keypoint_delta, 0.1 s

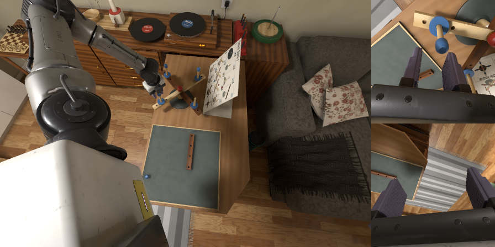R 455 391 -130, 0 100 0, 41 0 -91, 94. L -153 676 456, 0 100 1, 77 -1 63, 34. Base. Head 66 68. Camera 904, 0 92 38, 100 0 0

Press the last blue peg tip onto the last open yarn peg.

R500499500 L494492455499501507498500494 B500500500 E499500
